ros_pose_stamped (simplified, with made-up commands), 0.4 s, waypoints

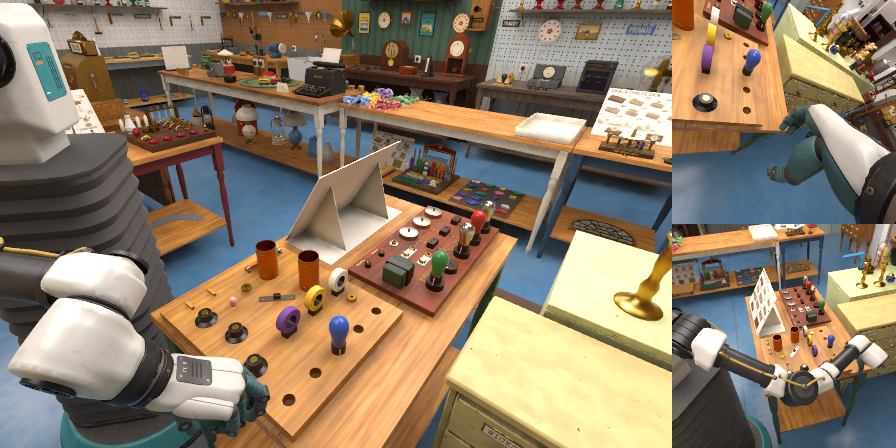R 431 -622 135, 0 0 -100, 99 16 0, 59, tips 15 10 124, 24 84 125, 7 84 125, -10 40 66, -21 39 60. Base. Camera 526 -906 597, 17 84 -51, 98 -19 1
pose: {position: {x: 0.4308, y: -0.6216, z: 0.1346}, orientation: {x: 0.648, y: 0.761, z: -0.003, w: 0.000}}
gripper: {position: 0.0593}
thumb: {thumb_x: 0.0153, thumb_y: 0.0098, thumb_z: 0.1241}
index: {index_x: 0.0239, index_y: 0.0840, index_z: 0.1252}
middle: {middle_x: 0.0065, middle_y: 0.0841, middle_z: 0.1246}
ring: {ring_x: -0.0096, ring_y: 0.0401, ring_z: 0.0660}
little: {little_x: -0.0214, little_y: 0.0388, little_z: 0.0598}
base: {forward: 0.0000, left: 0.0000, turn_left: 0.000}

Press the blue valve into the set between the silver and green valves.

pose: {position: {x: 0.4299, y: -0.6220, z: 0.1351}, orientation: {x: 0.645, y: 0.764, z: -0.001, w: 0.000}}
gripper: {position: 0.0594}
thumb: {thumb_x: 0.0153, thumb_y: 0.0099, thumb_z: 0.1241}
middle: {middle_x: 0.0065, middle_y: 0.0840, middle_z: 0.1246}
ring: {ring_x: -0.0096, ring_y: 0.0401, ring_z: 0.0655}
little: {little_x: -0.0212, little_y: 0.0388, little_z: 0.0599}
base: {forward: 0.0006, left: 0.0000, turn_left: 0.050}
